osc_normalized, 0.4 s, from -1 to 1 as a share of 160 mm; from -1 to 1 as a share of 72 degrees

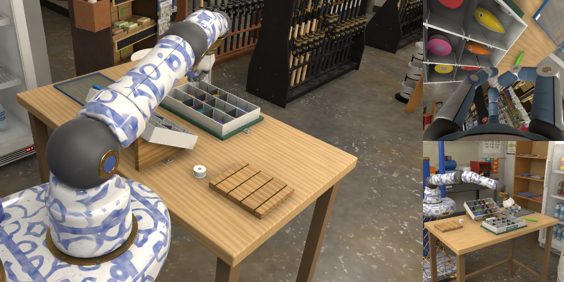R 678 392 85, 11 50 -86, 0 86 51, 8, tips 0 2 146, 15 8 111, -15 9 111. Base. Camera -214 -511 647, 63 56 -53, 69 -72 6

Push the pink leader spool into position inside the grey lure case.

[0.000, 0.000, 0.000, 0.000, 0.000, 0.000, 0.87, 0.000, 0.000, 0.000, 0.006, 0.007, -0.015, -0.004, -0.001, -0.010, 0.000, 0.028, 0.000]
